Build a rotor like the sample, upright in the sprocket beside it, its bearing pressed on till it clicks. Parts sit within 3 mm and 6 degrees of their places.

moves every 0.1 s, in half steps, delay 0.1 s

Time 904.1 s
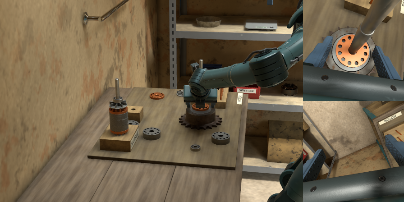C522 R617599747501600500456500410110e675557793 L539672663508568573599499490074e574606565

L498480475
L498466451
L508474427500496500500
L520492415500494500500
L530508413500492500500
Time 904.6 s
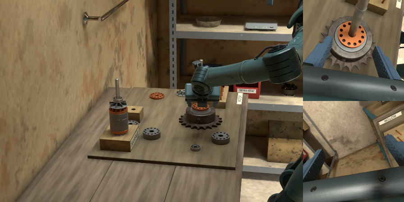C522 R617599747501600500456500410110e675557793 L540667650506568573600499492074e581602559

L534518412500490500500
L537522411500490500500
L535522415500490500500
L530518428500490500500
L522514444500492500500
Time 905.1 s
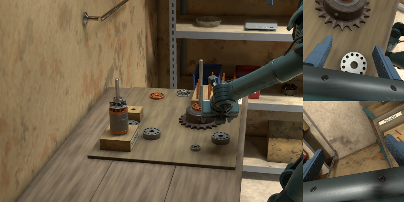C522 R617599747501600500456500410110e675557793 L549671626499568574600500502074e599592551

L514508469
hold
hold
hold
hold
